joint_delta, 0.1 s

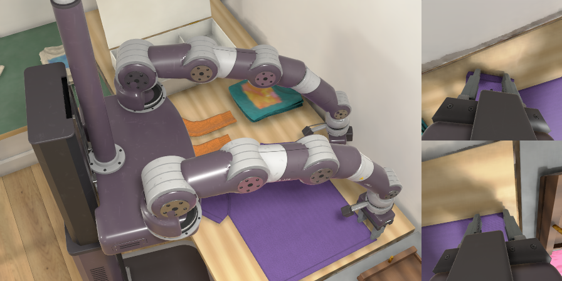R joints 1 82 6 47 1 41 -13, 609 -200 20, 6 1 -100, 19 -98 0, 50. L joints -12 86 2 44 2 39 -9, 623 63 19, 14 -5 -99, -33 -94 0, 50. Torso joints 775. Base. Camera -11 -793 1313, 16 61 -78, 97 -26 0

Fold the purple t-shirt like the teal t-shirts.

R500505499496500500500500 L500504500497500499500500 B500500500
